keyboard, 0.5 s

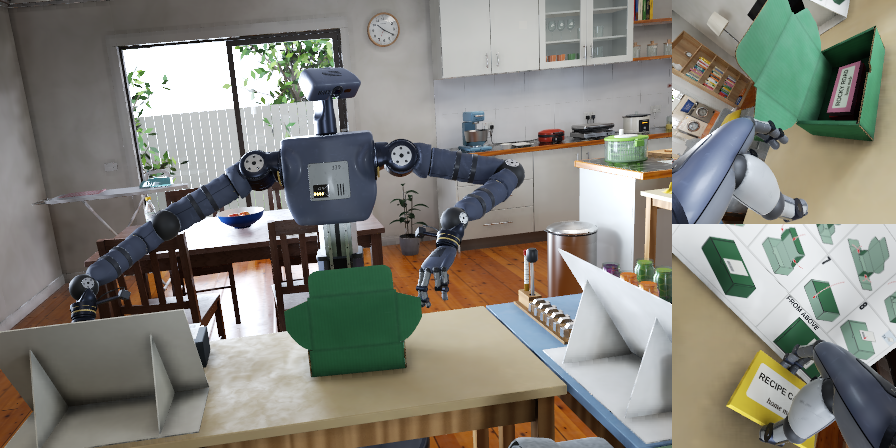R -680 611 1300, -5 100 -3, 25 -2 -97, 73, tips 15 0 124, 24 87 125, 7 88 125, -10 41 57, -22 41 51. L 210 518 1362, 1 98 -20, 68 14 72, 75, tips 14 -1 124, 24 -91 126, 6 -92 126, -10 -40 66, -21 -39 60. Base. Camera 659, -2 21 98, 100 9 0

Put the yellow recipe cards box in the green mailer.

R> d25 r21 w2 e1 x15 little 0 1 -1
